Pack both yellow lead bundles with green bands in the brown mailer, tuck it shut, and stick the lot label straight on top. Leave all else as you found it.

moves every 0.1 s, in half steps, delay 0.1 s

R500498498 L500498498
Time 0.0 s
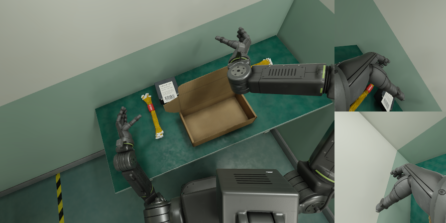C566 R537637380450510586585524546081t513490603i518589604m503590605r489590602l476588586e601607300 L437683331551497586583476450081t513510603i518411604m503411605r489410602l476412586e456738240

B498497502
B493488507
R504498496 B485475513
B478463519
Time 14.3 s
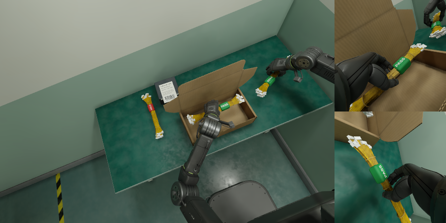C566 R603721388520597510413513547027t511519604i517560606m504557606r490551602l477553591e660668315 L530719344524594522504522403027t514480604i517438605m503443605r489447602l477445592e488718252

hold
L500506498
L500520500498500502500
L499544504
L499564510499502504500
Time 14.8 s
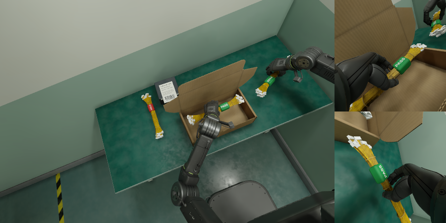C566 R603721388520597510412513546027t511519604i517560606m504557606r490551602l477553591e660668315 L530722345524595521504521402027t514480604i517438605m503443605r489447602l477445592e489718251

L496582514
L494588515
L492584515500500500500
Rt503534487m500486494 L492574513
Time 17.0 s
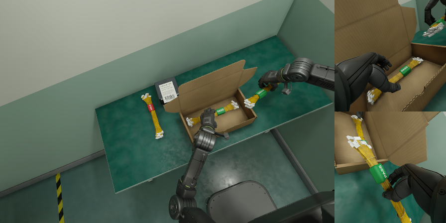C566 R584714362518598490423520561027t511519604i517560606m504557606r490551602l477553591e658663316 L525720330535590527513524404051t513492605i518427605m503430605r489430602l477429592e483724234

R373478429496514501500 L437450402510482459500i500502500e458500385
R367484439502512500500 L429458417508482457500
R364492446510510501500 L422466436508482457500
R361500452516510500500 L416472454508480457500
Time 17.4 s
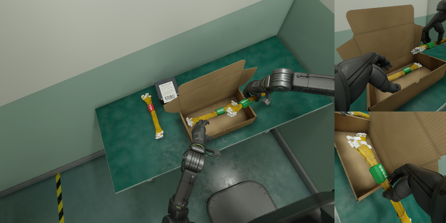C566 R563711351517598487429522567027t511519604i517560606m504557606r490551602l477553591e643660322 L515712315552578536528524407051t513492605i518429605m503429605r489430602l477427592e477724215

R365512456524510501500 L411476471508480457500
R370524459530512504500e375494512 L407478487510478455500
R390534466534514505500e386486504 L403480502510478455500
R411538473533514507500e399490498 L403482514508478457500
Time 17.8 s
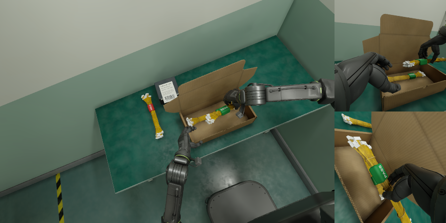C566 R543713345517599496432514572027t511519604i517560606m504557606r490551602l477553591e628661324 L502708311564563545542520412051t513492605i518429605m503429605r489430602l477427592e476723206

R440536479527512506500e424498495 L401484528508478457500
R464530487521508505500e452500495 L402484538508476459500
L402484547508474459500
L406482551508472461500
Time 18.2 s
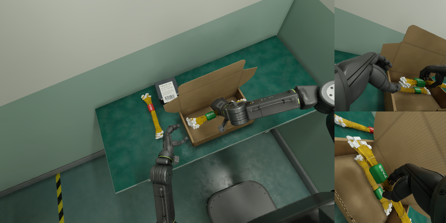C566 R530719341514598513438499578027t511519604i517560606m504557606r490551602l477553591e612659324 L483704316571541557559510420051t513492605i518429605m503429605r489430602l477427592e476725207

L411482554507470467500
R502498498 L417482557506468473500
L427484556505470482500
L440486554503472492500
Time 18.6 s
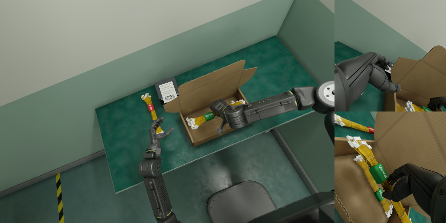C566 R529720341514598514438497578027t511519604i517560606m504557606r490551602l477553591e612659324 L468701326567524570572500431051t513492605i518429605m503429605r489430602l477427592e477725216

L457488546502480498500
L471490536502486502500
R502498498 L487494522
hold
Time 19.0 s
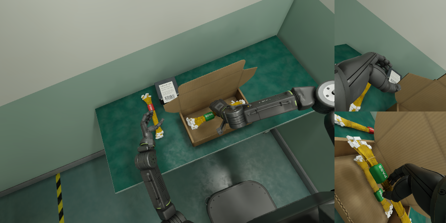C566 R529720341514598514438497578027t511519604i517560606m504557606r490551602l477553591e612659324 L460699334560522577579499439051t513492605i518429605m503429605r489430602l477427592e477724223

hold
hold
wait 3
R506500501 L504496501
hold
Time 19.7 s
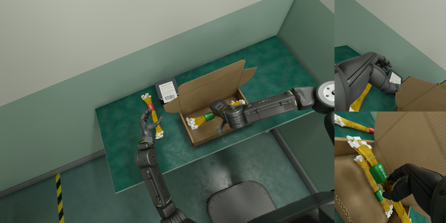C566 R529720341514598514438497578027t511519604i517560606m504557606r490551602l477553591e612659324 L459699335559522578580500440051t513492605i518429605m503429605r489430602l477427592e478724224

R506500501
L504498499
hold
Rt502534487m500486494
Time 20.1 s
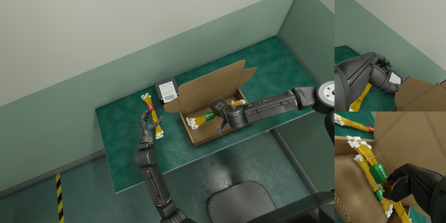C566 R530720342514598514438497578027t511519604i517560606m504557606r490551602l477553591e613659324 L460699335559522578580500440051t513492605i518429605m503429605r489430602l477427592e478724224

hold
R504500499
R505508497500502500500
R505524493
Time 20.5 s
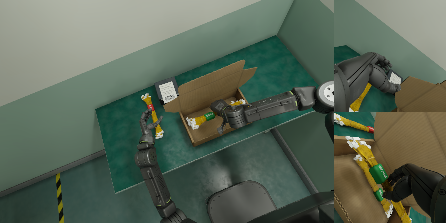C566 R530721342514598514438497579027t510518604i517560606m504557606r490551602l477553591e613659324 L460699335559522578580500440051t513492605i518429605m503429605r489430602l477427592e478724224

R506546489
R506566485500502498500
R507582483
R508586483e488550496
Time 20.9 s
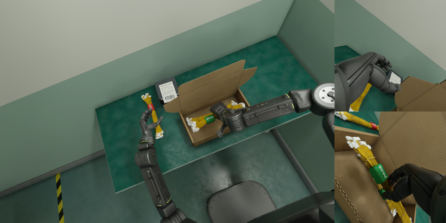C566 R531731340515598514439498579027t510518604i517560606m504557606r490551602l477553591e611665324 L460699335559522578580500440051t513492605i518429605m503429605r489430602l477427592e478724224

R506580485e489546494
R508566487e493538495
R505548491e492526497
R505530493
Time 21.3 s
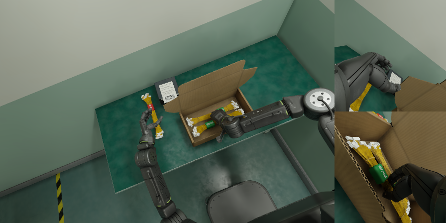C566 R531743338515598514439498579027t510518604i517560606m504557606r490551602l477553591e610672323 L460699335559522578580500440051t513492605i518429605m503429605r489430602l477427592e478723224

R503514496
hold
hold
hold
R502500498t503531489i500485495m500488495 L506498503500502502500t500499500i500501500m500501500l500501500
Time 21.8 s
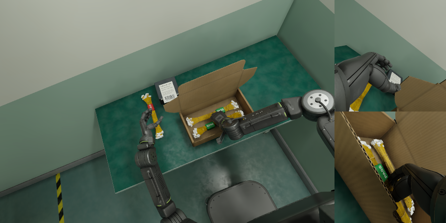C566 R531744337515598514439498579027t510518604i517559606m503557605r490551602l477553591e609673323 L460699335559522578580500440051t513492605i518429605m503429605r489430602l477427592e478724224

R502496498t501515497i500493499m500494498r500499500 L509498507497504504500t500496500i500502500
R504488501500500502500t500499500i500501500m501500500r500501500 L514498514495508503500t500490500i500505500m500503500
R504474501499498504500m500501500l500501500 L518498519495508505500t500499500i500501500m500501500
R509446505501498508500t500499500i500502500m500502500r500502500l500502500 L520498519495508505500t500502500i500499500
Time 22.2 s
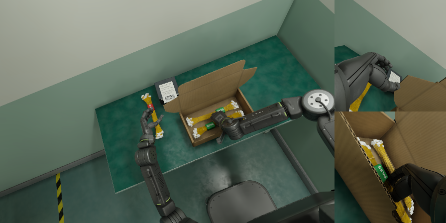C566 R532743338514598514439498579030t510516605i517561606m504558606r490551602l477553591e610672323 L461699337561525575578500437042t513486605i518433605m503431605r489430602l477428592e477723226

R513422508498498516500t500499500i500502500m500502500r500503500l500503500 L518496515495508503500
R522404513497498524500t501495500i500505500m500506500r500510500l500509500e572458508 L513498508
R528398516495496534500t501492500i500510500m500510500r500515500l500512500e586458506
R534406519492496539500t502493500i500508500m500510500r500514500l500515500
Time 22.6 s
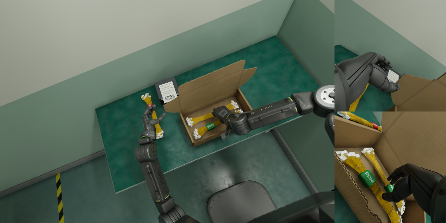C566 R534729340502599512439491579039t511513605i517566606m503563606r490561602l477562592e620666324 L463699339563527572575500434047t513490605i518431605m503431605r489430602l477428592e476721228

R536420519492496545500i500504500r500509500 L504500499500500502500
R537434521489496547500t501499500
R535446521489496549500r500502500
R533456521487496549500
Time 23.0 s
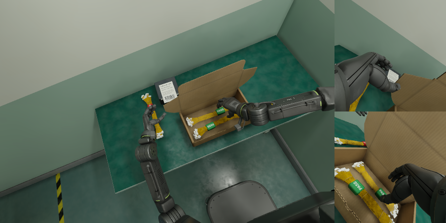C566 R538717343476597507441480578049t512509605i517570606m503570606r490569602l477572592e638665323 L464699339563528572575500434047t513490605i518431605m503431605r489430602l477428592e476722228

R531462521485496548500
R532468519483496546500
R530472518483496546500e568518473
R530476516481496546500e556522474
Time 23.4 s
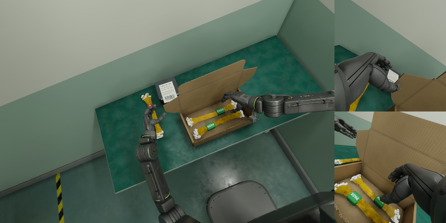C566 R543711346451587498445471579048t512509605i517570606m503570606r490570602l477572592e651669319 L464699339563528572575500434047t513490605i518431605m503431605r489430602l477428592e476722228

R528480516481496546500e552526473
R528486514479498546500
R529490512477498545500
R527492510475498545500
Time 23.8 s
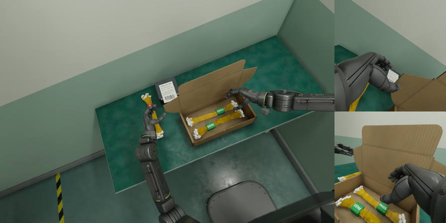C566 R546708348430570487452467581048t512509605i517570606m503570606r490570602l477572592e660674314 L464699339563528572575500434047t513490605i518431605m503431605r489430602l477428592e476721228

R527494508476498543500
R527498506474500543500
R530502504474502541500 L500498498
R532506503472504540500
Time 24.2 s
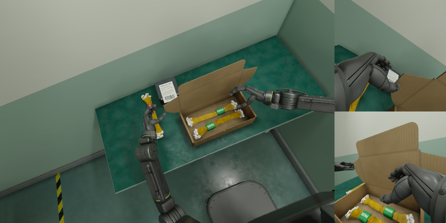C566 R550706349417551479459468585048t512509605i517570606m503570606r490570602l477572592e663679311 L464699339563528572575500434047t513490605i518431605m503431605r489430602l477428592e476721228

R534510501470504540500
R538516499468506538500
R542518500469510536500
R550522503467516532500
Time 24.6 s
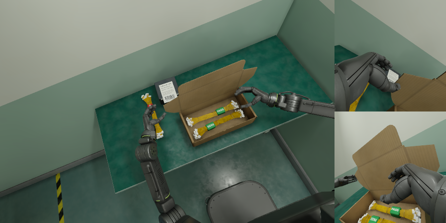C566 R556708350407525474469477592048t512509605i517570606m503570606r490570602l477572592e668689304 L464699339563528572575500434047t513490605i518431605m503431605r489430602l477428592e476721228

R559522508468522528500
R572518520471528518500
R580510536475532508500
R583496556478534499500
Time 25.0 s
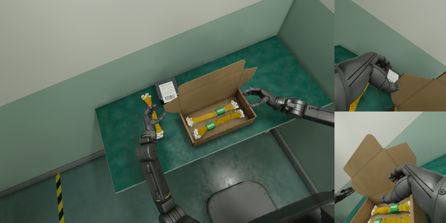C566 R567711353401509486485490598048t512509605i517570606m503570606r490570602l477572592e673697295 L464699339563528572575500434047t513490605i518431605m503431605r489430602l477428592e476721228

R580480574483534490500
R570464593488534482500
R558452603491530477500
R538448604495524477500
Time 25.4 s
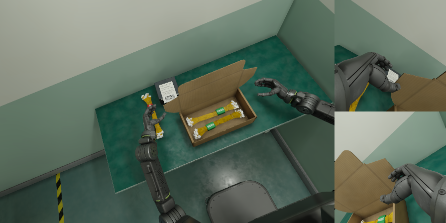C566 R579707368401517503503499600048t512509605i517570606m503570606r490570602l477572592e675698292 L464699339563528572575500434047t513490605i518431605m503431605r489430602l477428592e476721228

R523448596497520479500
R508458574498514484500e472482542
R499468550
R496480526501504494500
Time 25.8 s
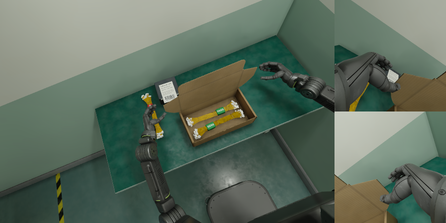C566 R582701381404526511511500599048t512509605i517570606m503570606r490570602l477572592e672695297 L464699339563528572575500434047t513490605i518431605m503431605r489430602l477428592e476721228

hold
R500496502
hold
hold
hold
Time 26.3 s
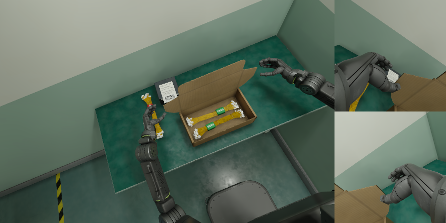C566 R582699384405527512512500599048t512509605i517570606m503570606r490570602l477572592e670694299 L464699339563528572575500434047t513490605i518431605m503431605r489430602l477428592e476721228

hold
hold
R499498496 L498498498
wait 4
R491498495t500504500i500496500m500494500r500495500l500495500 L508500499t500495500i500505500m500505500r500505500l500505500
R483498492 L518498503
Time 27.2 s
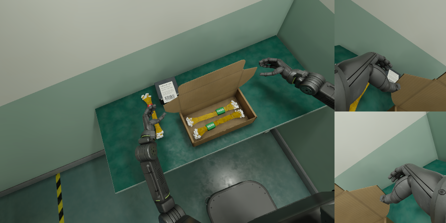C566 R582699384405527512512500599048t512509605i517570606m503570606r490570602l477572592e670694299 L463699339563528572575500434047t513490605i518431605m503431605r489430602l477428592e476721228

R468500485t500504500i500496500r500495500l500495500 L533498509i500505500m500505500r500505500l500505500
R456500480t500504500i500495500m500494500r500495500l500495500 L544498514t500496500i500505500m500505500r500505500l500505500
R449498477t500504500i500495500m500494500r500495500l500495500 L552500518t500496500i500505500m500505500r500505500l500505500
R447498478t500504500i500494500m500494500r500495500l500495500 L554498520t500496500i500506500m500505500r500505500l500505500
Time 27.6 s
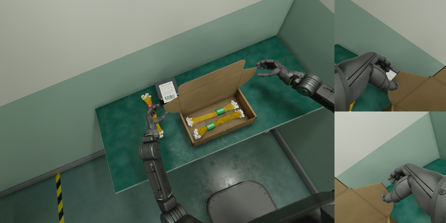C566 R576699382405528512512500599037t513514605i517564606m504562606r490563602l477565592e666699300 L469699341563528572575500434035t513485605i518437605m503438605r489436602l477435592e479723230

R456498482t500505500i500494500m500494500r500495500l500495500 L544498514t500495500i500506500m500505500r500505500l500505500
R468498485500502500500t500505500i500494500m500494500r500495500l500495500 L535498511t500495500i500506500m500505500r500505500l500505500
R480498485500506500500t500505500i500493500m500494500r500495500l500495500 L522498501500494500500t500495500i500506500m500505500r500505500l500505500
R492498485500514500500t500505500i500493500m500494500r500495500l500501500 L515498494500488500500t500495500i500506500m500505500r500505500l501500500
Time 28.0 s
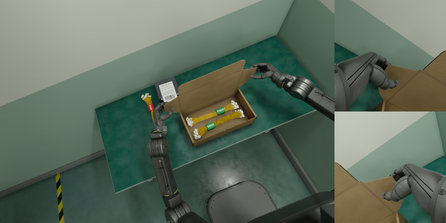C566 R569699379405528512513500599024t513519605i517557606m504554606r490557602l477559592e661704300 L476699344563528572575500434023t513479605i518445606m503444605r489442602l476441592e482725232

R498500486500518500500t500506500i500493500m500494500r500495500l500502500 L510500489500482500500t500495500i500506500m500505500r500505500
R502498486500520500500t500506500i500493500m500494500r500495500l500502500 L508498487500480500500t500495500i500506500m500505500r500505500l500498500
R503498490t500506499i500493499m500494499r500495500 L503498490t500495500i500506500m500506500r500505500
R503498494500508500500t500506499i500493499m500494499r500495500 L501498494500492498500t500495500i500506500m500506500r500505500
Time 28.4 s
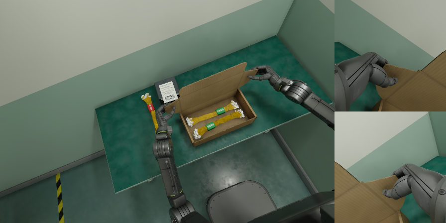C566 R568699377406528520521500598012t513525605i517550606m504548606r490552602l477560592e659709298 L477699343557528577581500441012t513474605i518451606m503449605r489448602l477440592e486727232

Rt500506500i500498500r500495500 Lt500494500i500505500m500506500r500506500
Rt500505498i500498499m500499499r500491500 Lt500498499i500502499r501506500
Rt501511496i500496498m500499498r500498499l500499500 Lt501490497i500505498m500501499r501509500
Rt502517493i499492496m500497497r500496498 Lt502483494i499509496m501501498r500506500l500501500
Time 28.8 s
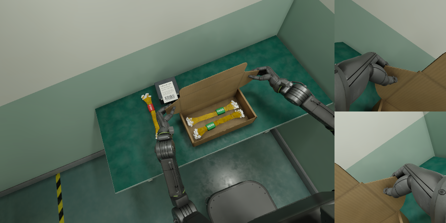C566 R569699377407528523524500597004t513528605i517544605m503544605r489547604l477560592e658711297 L477699342555527579582499443006t513474606i518455606m503456606r489454603l476440592e488728232

Rt502517494m500496498r501495498 Lt502477491i499508496m501502498r500503499
Rm500495498r501496498l500499500 Li499504497r500504498
Rt502514495r501495498 Lt502479492i500503498r501504498l501501500
Rt502515495i500494498m501495498 Li500503498
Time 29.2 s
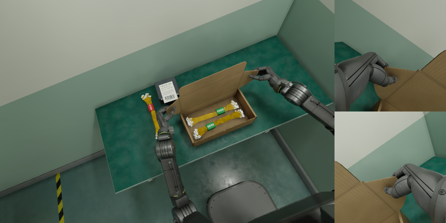C566 R569699377407528523524500597000t513531604i517542604m503544605r489547603l476559592e658711297 L478699342555527579582499443001t512472605i517460605m504458604r489457603l476441592e488728232

Rl501499500 Li500503498l501501500
R503498496500502500500m501494498 L501500496502496502500
R501500492500506500500 L503500494502490502500
R502500488500514500500 L505500491500482500500
R501500480500524500500 L510500485500470500500
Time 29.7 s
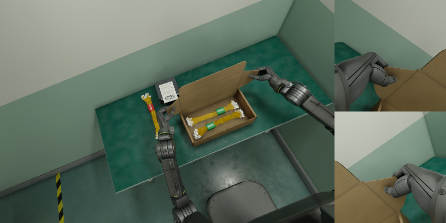C566 R569699377407528525526500597000t513531604i517542604m504544605r489547603l477558592e657713296 L478699342553527580584500445001t513472605i517460605m504458604r489457603l477442592e490729232

R501500476500532500500 L513500482500462500500e574528508
R500500472500538500500 L517500480500456500500e576526507
R498500469500542502500 L519500480500454500500e570520506
R495502465500546502500t501515494i500493497m500494497 L523500479500454500500i500502498e564518505
